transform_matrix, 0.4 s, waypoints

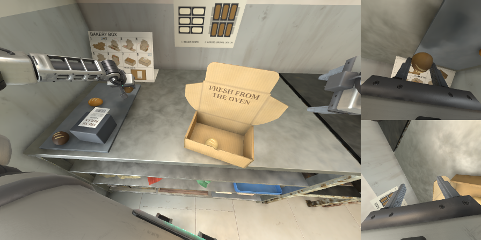R 498 -249 275, 71 -3 -70, -70 2 -71, 80. L 569 481 96, 58 29 -76, -43 90 1, 48. Base. Head 19 49. Camera 114 25 478, 62 21 -75, 32 -95 0
right matrix: -0.037 -0.704 0.709 0.498 -0.999 0.024 -0.028 -0.249 0.003 -0.709 -0.705 0.275; gripper: 0.080
left matrix: -0.692 -0.428 0.581 0.569 -0.318 0.904 0.287 0.481 -0.648 0.013 -0.762 0.096; gripper: 0.048
base: 0.000 0.000 0.000
head: 0.331 0.852

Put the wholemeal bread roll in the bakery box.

right matrix: -0.037 -0.704 0.709 0.498 -0.999 0.024 -0.028 -0.249 0.003 -0.710 -0.705 0.275
left matrix: -0.763 -0.282 0.582 0.522 -0.214 0.959 0.184 0.342 -0.610 0.016 -0.792 0.105; gripper: 0.047
head: 0.330 0.851
